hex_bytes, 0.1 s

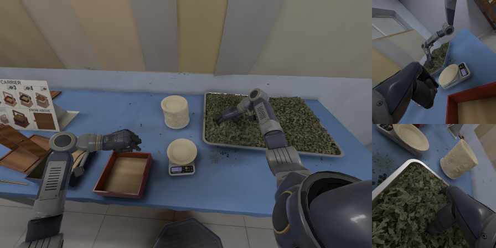R 245 580 527, 9 99 5, -98 8 19, 77, tips 15 1 124, 21 92 125, 4 93 125, -12 94 121, -28 100 104. L -203 484 305, 45 86 25, -85 49 -17, 0, tips 21 -44 80, 17 -47 124, 6 -43 75, -10 -40 66, -22 -38 60. Base. Head -12 47. Camera 1383, 0 73 68, 100 0 0

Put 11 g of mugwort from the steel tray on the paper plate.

8007F280483F8007FB4C68008008008007E77FF8007EB8008017ED7FF800800800800800800800800800FFF800800800800800800800800800800800800800800800800800800800800
